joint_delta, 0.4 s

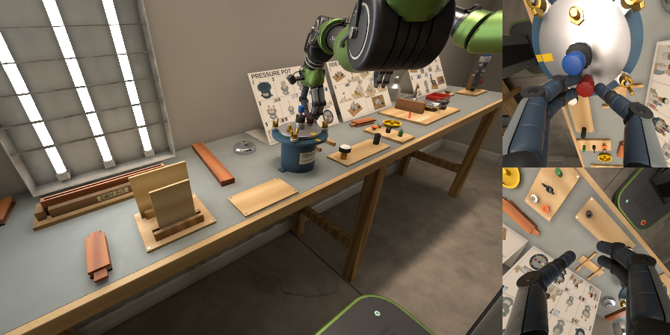R joints 11 -6 114 -20 -72 -149, 462 -333 242, 0 0 -100, -74 67 0, 30, tips 0 -24 145, 12 23 147, -12 23 146. L joints -34 10 84 -13 -62 -157, 501 -45 175, -9 2 -100, 97 -24 -9, 21, tips 0 20 145, 12 -18 147, -12 -18 147. Torso joints 835. Base. Camera -44 535 428, 73 -46 -50, -55 -83 -4

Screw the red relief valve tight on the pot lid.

R500500500500500500501t500499500i500500500m500500500 L467542444303312972506t500501500i500499500m500499499 B500500500
